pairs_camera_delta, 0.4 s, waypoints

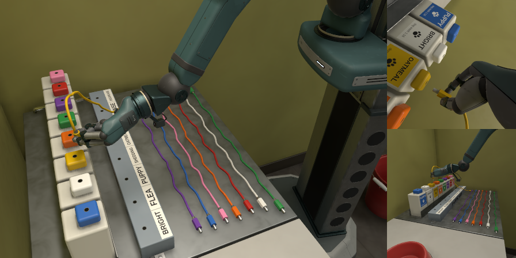R -255 12 758, -96 13 26, -13 60 -79, 2, tips 17 35 124, 19 58 126, 6 45 63. Base. Camera 726, 1 -77 -64

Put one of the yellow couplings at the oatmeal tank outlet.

position x=-13 y=+19 z=+2 rotation rx=+0.7 ry=-0.9 rz=+0.5 grip=-2 thumb thumb_x=+1 thumb_y=+17 thumb_z=-6 index index_x=+0 index_y=-19 index_z=-8 middle middle_x=+0 middle_y=+0 middle_z=+0 | base forward=+0 left=+0 turn_left=+0.0
